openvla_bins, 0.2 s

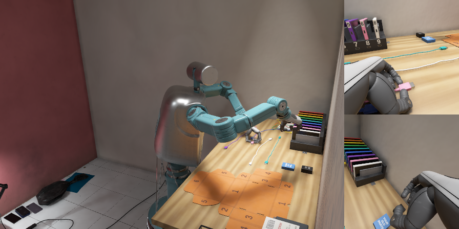R 588 87 1404, 5 74 67, 100 -3 -3, 11, tips 17 28 106, 18 66 108, 6 43 74. L 514 189 1789, -23 94 -25, -89 -11 44, 4, tips 18 -32 106, 18 -60 107, 6 -43 72. Base. Camera 804, -5 -94 -34

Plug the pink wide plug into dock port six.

128 128 128 128 128 128 30 128 128 128 128 128 128 128 128 128 128 128 128 128 128 128 1 128 127 128 129 129 128 128 128 125 128 128 128
